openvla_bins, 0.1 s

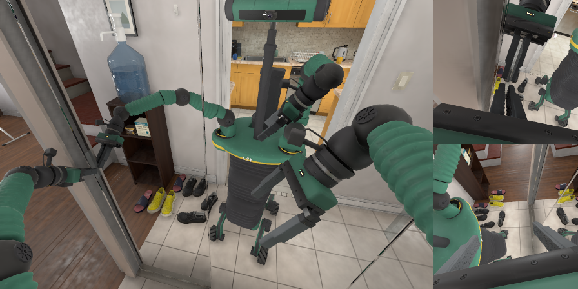R 98 151 408, -58 68 45, 2 -54 84, 110. L -534 114 807, 13 5 99, 99 9 -13, 6. Base. Camera 1548, 0 -83 -56

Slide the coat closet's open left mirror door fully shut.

128 128 128 128 128 128 255 126 128 128 128 128 128 0 128 128 128
